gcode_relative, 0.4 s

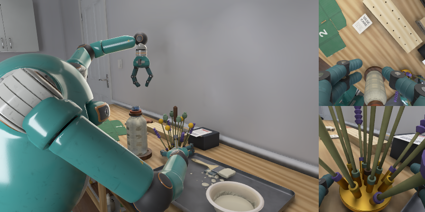R 479 216 36, 26 94 -21, 96 -23 14, 118, tips 0 -68 146, 12 67 147, -12 67 146. L 365 484 318, -1 -2 -100, 92 -40 0, 30, tips 0 24 146, 12 -22 147, -12 -23 147. Base. Camera 211 -711 447, 20 96 -21, 98 -21 -3

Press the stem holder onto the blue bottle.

T2 G91 G1 X-11.2 Y19.7 Z2.7 A0.7 B-0.2 C0.0 S29.8
